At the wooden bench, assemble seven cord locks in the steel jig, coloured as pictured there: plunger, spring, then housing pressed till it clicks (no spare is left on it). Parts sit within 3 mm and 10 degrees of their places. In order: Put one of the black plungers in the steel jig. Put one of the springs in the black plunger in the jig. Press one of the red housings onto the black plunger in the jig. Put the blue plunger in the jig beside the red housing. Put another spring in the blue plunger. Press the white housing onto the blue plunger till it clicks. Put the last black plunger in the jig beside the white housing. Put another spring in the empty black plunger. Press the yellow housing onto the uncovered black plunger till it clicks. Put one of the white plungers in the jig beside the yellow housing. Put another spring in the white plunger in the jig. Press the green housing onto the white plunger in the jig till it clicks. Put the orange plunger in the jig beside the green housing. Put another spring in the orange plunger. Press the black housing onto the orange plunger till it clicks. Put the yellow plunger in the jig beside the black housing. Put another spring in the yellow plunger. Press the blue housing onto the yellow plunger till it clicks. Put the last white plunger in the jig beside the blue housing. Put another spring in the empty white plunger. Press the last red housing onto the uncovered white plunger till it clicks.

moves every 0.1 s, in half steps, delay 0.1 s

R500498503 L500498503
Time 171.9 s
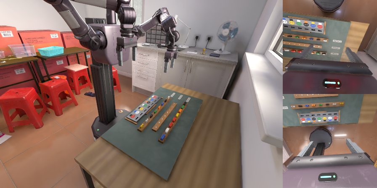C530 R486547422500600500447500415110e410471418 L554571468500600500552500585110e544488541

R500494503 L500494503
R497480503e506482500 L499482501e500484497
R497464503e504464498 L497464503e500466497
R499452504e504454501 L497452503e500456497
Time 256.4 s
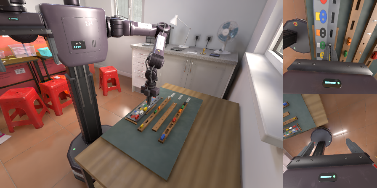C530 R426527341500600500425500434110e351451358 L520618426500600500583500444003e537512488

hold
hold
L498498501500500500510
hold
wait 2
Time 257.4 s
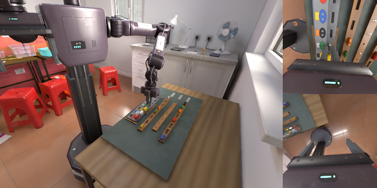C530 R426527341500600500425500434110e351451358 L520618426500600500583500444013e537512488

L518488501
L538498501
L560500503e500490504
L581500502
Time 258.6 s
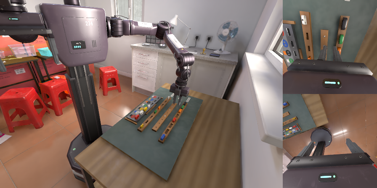C530 R426527341500600500425500434110e351451358 L568616427499600500583501444021e538509484

L534518503
L516528502
L504528500
L498518501
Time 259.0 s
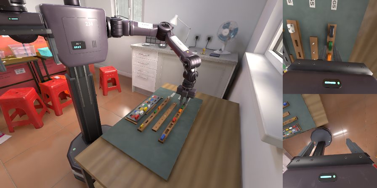C530 R426527341500600500425500434110e351451359 L577619427499600500583500444021e539511478

hold
hold
L496498502
hold
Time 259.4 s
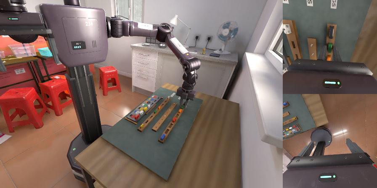C530 R426527341500600500425500434110e351451359 L577622427500600500583500444021e539512477

hold
L496498502
hold
hold
L498498501500500500479
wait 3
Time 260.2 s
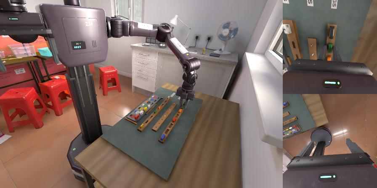C530 R426527341500600500425500434110e351451359 L577622427500600500583500444021e539512477

hold
hold
hold
L496488502
L496472502
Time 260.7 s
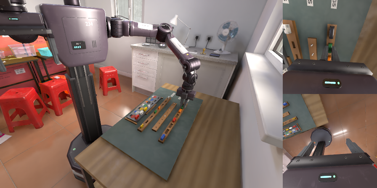C530 R426527341500600500425500434110e351451359 L577622427500600500583500444011e539512477

L489462500
L480458500
L465466500
L448480501
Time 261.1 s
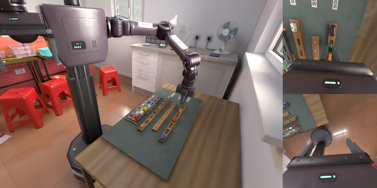C530 R426527341500600500425500434110e351451359 L575615427500600500583500444011e538509481

L430492499
L417496499
L409498500
L406500499e496496517
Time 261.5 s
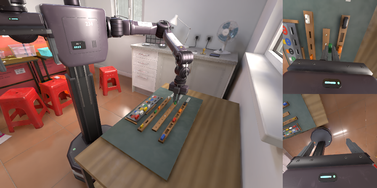C530 R426527341500600500425500434110e351451359 L561613427500600500583500444011e537508488

L408500498
L408498498
L407500501
L409498500
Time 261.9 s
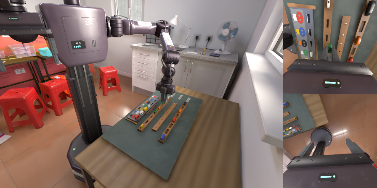C530 R426527341500600500425500434110e351450358 L541613426500600500583500444011e537508492

L418498500
L433498501
L450504500
L468510501e503502481
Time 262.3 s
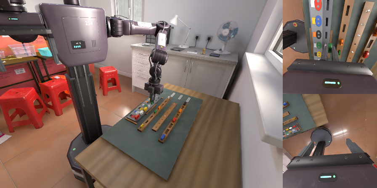C530 R426527341500600500425500434110e351450358 L524613426500600500583500444011e537510491

L483508501
L494502501
hold
hold
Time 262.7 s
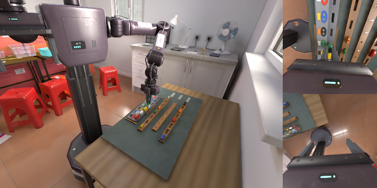C530 R426527341500600500425500434110e351451358 L519614426500600500583500444011e537510489

hold
hold
L500500500
L502500499
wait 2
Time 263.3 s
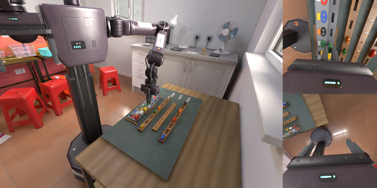C530 R426527341500600500425500434110e351451358 L520615426500600500583500444011e537510489

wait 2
L499502503
L499506503
L499508503
L498510501
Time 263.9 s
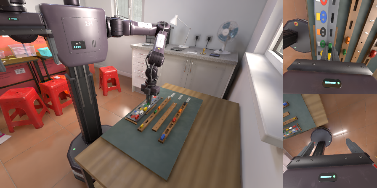C530 R426527341500600500425500434110e351451358 L520615426500600500583500444011e537510489

L498510501
L498510501
L500510500
L498510501
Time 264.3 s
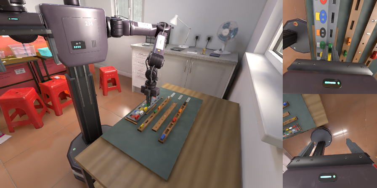C530 R426527341500600500425500434110e351451358 L520618426500600500583500444011e537511488

L498510501
L498510501
L498510501
L499514503
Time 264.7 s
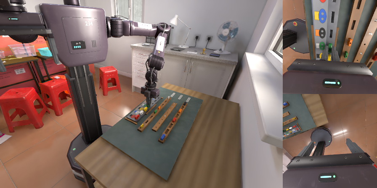C530 R426527341500600500425500434110e351451358 L520620426500600500583500444011e537512487

L499518503
L499522503
L499526503
L499532503
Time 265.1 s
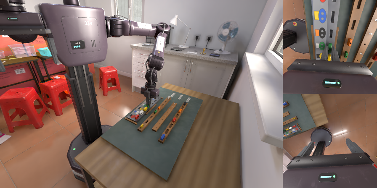C530 R425527341500600500425500434110e352451358 L520620426500600500583500444011e538512487

L499534503
L503502501
R504500500 L501502502
hold
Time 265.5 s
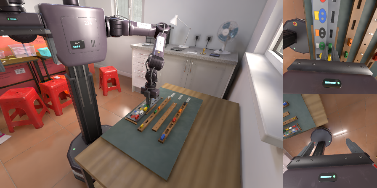C530 R425528341500600500425500434110e352451358 L520620426500600500583500444011e537512487

hold
hold
hold
L498500501
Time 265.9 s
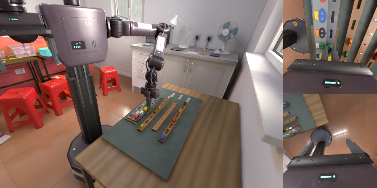C530 R426527341500600500425500434110e351451358 L520620426500600500583500444011e537513487

hold
hold
hold
L498498501
hold
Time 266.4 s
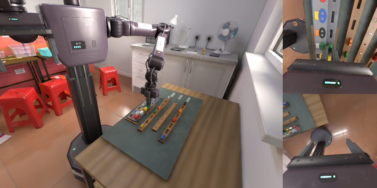C530 R426527341500600500425500434110e351451358 L520620426500600500583500444011e537512487

hold
hold
L498498501500500500512
hold
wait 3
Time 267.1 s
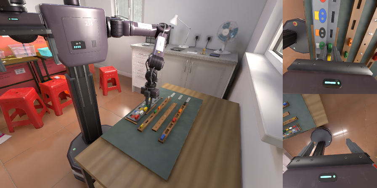C530 R426527341500600500425500434110e351451358 L520620426500600500583500444023e537512487

L499490503
L499476503500500500492
L505474502
L514482498
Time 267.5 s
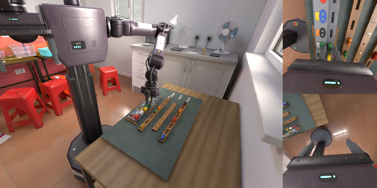C530 R426527341500600500425500434110e351451358 L520617426500600500583500444023e537512488

L530492494
L548496490
L556498489
L554500490
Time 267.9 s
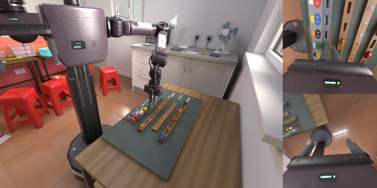C530 R426527341500600500425500434110e351451358 L526615425500600500583500444015e537511489

L543508493499500498500
L526518495
L513524499
L504526500
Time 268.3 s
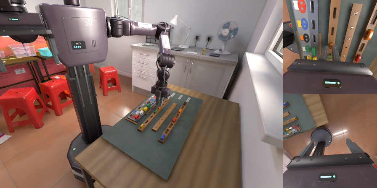C530 R426527341500600500425500434110e351451358 L536617423500600500583500444015e538511487

L498518501
hold
L498500501
hold
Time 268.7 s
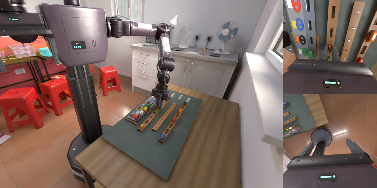C530 R426527341500600500425500434110e351451358 L537621423500600500583500444015e538513486

L498498501500500500496
hold
hold
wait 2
L498498501500500500497
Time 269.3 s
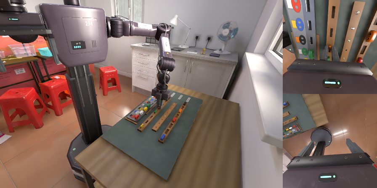C530 R426527341500600500425500434110e351451358 L537621423500600500583500444011e538513486

hold
L498500501500500500497
hold
hold
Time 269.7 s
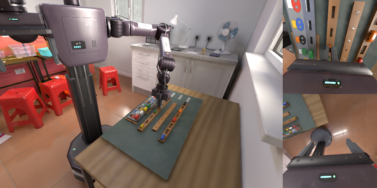C530 R426527341500600500425500434110e351451358 L537621423500600500583500444006e538513486

L498498501500500500506
L498488501
L498474501
L494464507e499482509
L488460514
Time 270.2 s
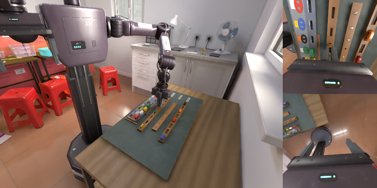C530 R426528341500600500425500434110e351451358 L536618423500600500583500444006e538512487

L479468527
L470480537
L464490544
L463498546
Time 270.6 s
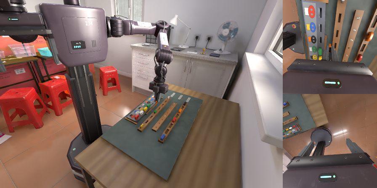C530 R426528341500600500425500434110e351451358 L532612429500600500583500444006e536509494

L470510537
L482520523
L489526511
L495528504
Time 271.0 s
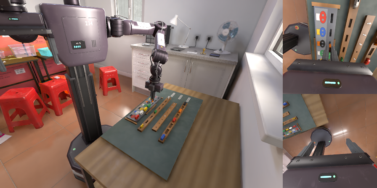C530 R426527341500600500425500434110e351451358 L526615436500600500583500444006e534510500

L498520501
hold
hold
hold
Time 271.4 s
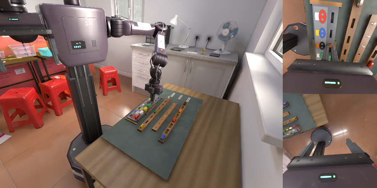C530 R426528341500600500425500434110e351451358 L526619436500600500583500444006e534511499

hold
L498500501
hold
L496504502
L496508502
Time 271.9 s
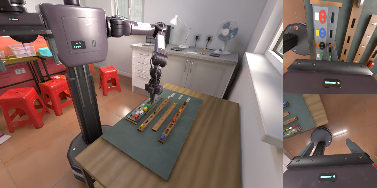C530 R426527341500600500425500434110e351451358 L526619436500600500583500444006e534511499

L498510501
L498510501
L498506501
L498502501
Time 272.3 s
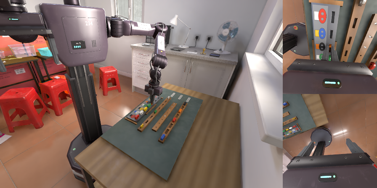C530 R426528341500600500425500434110e351451358 L526621436500600500583500444006e535512498

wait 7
L498498501500500500510
L498498501500500500508
hold
hold
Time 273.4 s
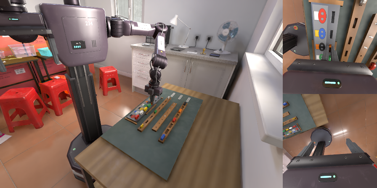C530 R426527341500600500425500434110e351451358 L526621436500600500583500444006e535512498

hold
hold
L498492501
L498476501
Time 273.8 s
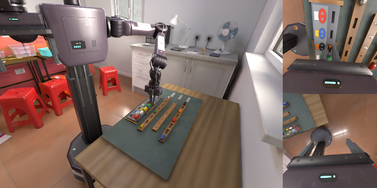C530 R426527341500600500425500434110e351451358 L526621436500600500583500444014e535512498

L502468499
L510472493
L524482485
L545492474e511492474
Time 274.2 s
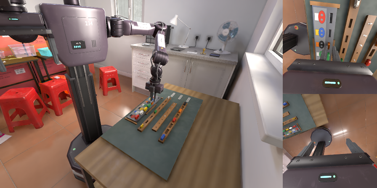C530 R426527341500600500425500434110e351451358 L528616435500600500583500444014e534511500

L561498465e514490461
L577498456
L579498455
L570498461
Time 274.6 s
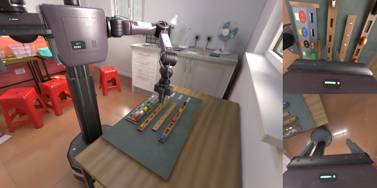C530 R426528341500600500425500434110e351451358 L543615426500600500583500444014e537509492

L553504471
L533516481
L516528491
L506532498
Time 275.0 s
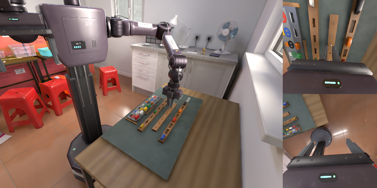C530 R426527341500600500425500434110e351451359 L553618421499600500583501444014e538510483

L501524502
L499512503
hold
hold
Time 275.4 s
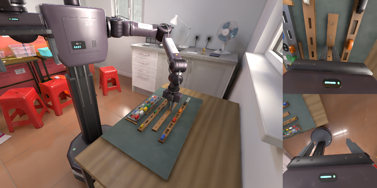C530 R426527341500600500425500434110e351451358 L554622421500600500583500444014e538513481

L498498501499500498496
hold
L496498502500500500500
L496498502500500500497
hold
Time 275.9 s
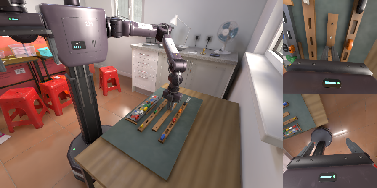C530 R426527341500600500425500434110e351451359 L554622421500600500583500444010e538513482

L498498501500500500497
hold
hold
L498496501
L498484501
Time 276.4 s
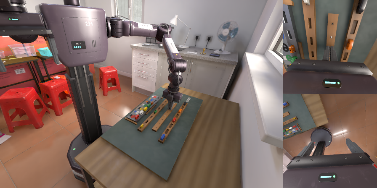C530 R426528341500600500425500434110e351451358 L554622421500600500583500444002e538513482

L496472502500500500506
L489462505
L481460510e499482518
L461470521e498484525
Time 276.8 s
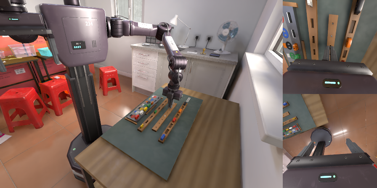C530 R426528341500600500425500434110e351451359 L553617421500600500583500444002e538511484

L444484531
L426492540
L416496547
L420498543
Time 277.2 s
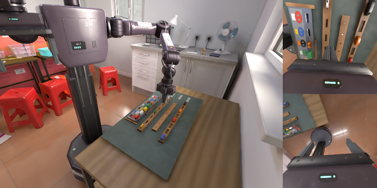C530 R426527341500600500425500434110e351451359 L542613427500600500583500444003e536509493

L432500535
L452504525
L472510516
L486512508
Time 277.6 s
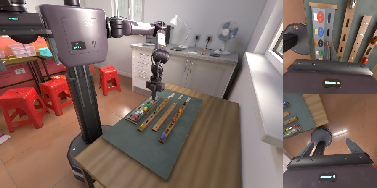C530 R426527341500600500425500434110e351451359 L527613435500600500583499444003e534510500

L494512502
hold
hold
hold
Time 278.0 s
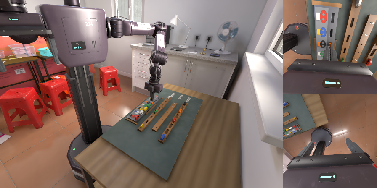C530 R426528341500600500425500434110e351451359 L526616436500600500583500444003e534511500

L498500501
L500502500
L500504500
L498508501
L498510501
